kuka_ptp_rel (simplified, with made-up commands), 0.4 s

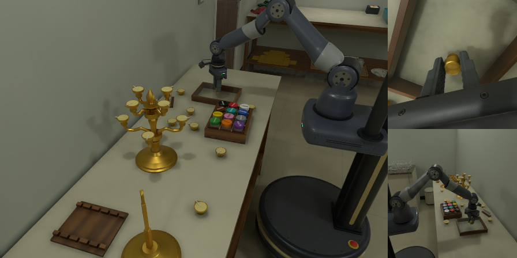R joints 14 58 63 0 59 -55, 605 -139 52, -1 0 -100, 65 -76 -1, 23. Torso joints 507. Base. Camera 321 1194 729, 24 -79 -57, -96 -30 0

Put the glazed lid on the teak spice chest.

PTP_REL {A1 0.02, A2 -2.02, A3 -0.05, A4 0.01, A5 2.05, A6 -0.02}
GRIP(12.4)
